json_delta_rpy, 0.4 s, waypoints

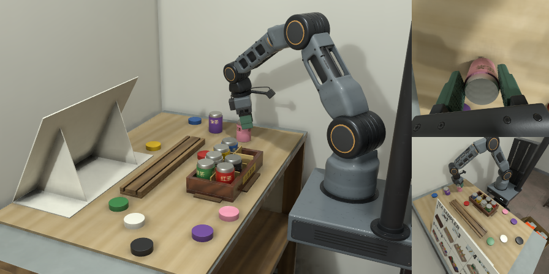R 452 -251 876, -19 -7 -98, -34 94 0, 51. Base. Camera -54 1205 1444, 39 -84 -38, -91 -41 0

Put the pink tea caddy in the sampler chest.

{"arm": {"position": {"x": -2.5, "y": 7.7, "z": 31.4}, "rotation": {"roll": 0.0, "pitch": 0.1, "yaw": 0.5}, "grip": 0.43}}
